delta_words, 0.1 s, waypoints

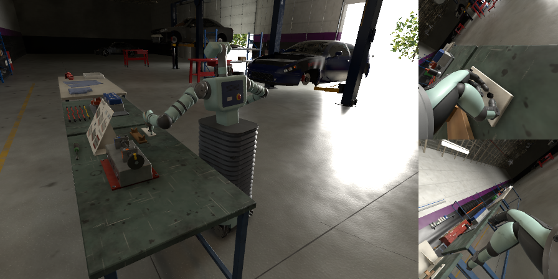R 57 517 2125, -85 5 -52, -53 -9 84, 81, tips 13 -10 103, 18 89 104, 3 90 105. L -436 660 1671, 0 100 0, 29 1 -96, 11, tips 14 -23 91, 14 -56 91, 5 -36 62. Base. Camera 666, 1 38 92, 100 -2 0

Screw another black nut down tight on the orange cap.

R left 1 tipaway 0 L right 0 tipaway 0 close 6t500496500i500505500m500500499 B500500500
